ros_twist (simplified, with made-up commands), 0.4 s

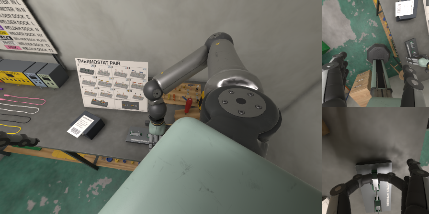R 297 -287 34, -2 3 -100, -50 87 4, 7, tips 0 -14 128, 23 80 145, 0 11 130, -23 78 145. L 398 102 403, 0 0 -100, 0 -100 0, 126, tips 0 76 145, 23 -74 147, 0 -74 147, -23 -74 147. Base. Head -52 52. Camera 100 -60 675, 38 -48 -79, -79 -62 0

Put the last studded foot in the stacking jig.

right_twist: {linear: {x: 0.001, y: 0.000, z: -0.010}, angular: {x: 0.00, y: 0.00, z: 0.00}}
right_gripper: {position: 0.000}
right_thumb: {thumb_x: 0.000, thumb_y: 0.000, thumb_z: 0.000}
right_index: {index_x: 0.000, index_y: 0.000, index_z: 0.000}
right_middle: {middle_x: 0.000, middle_y: 0.000, middle_z: 0.000}
right_ring: {ring_x: 0.000, ring_y: 0.000, ring_z: 0.000}
left_twist: {linear: {x: 0.000, y: 0.000, z: 0.000}, angular: {x: 0.00, y: 0.00, z: 0.00}}
left_gripper: {position: 0.126}
left_thumb: {thumb_x: 0.000, thumb_y: 0.000, thumb_z: 0.000}
left_index: {index_x: 0.000, index_y: 0.000, index_z: 0.000}
left_middle: {middle_x: 0.000, middle_y: 0.000, middle_z: 0.000}
left_ring: {ring_x: 0.000, ring_y: 0.000, ring_z: 0.000}
cmd_vel: {linear: {x: 0.000, y: 0.000}, angular: {z: 0.000}}
head: {pan: 0.00, tilt: 0.00}
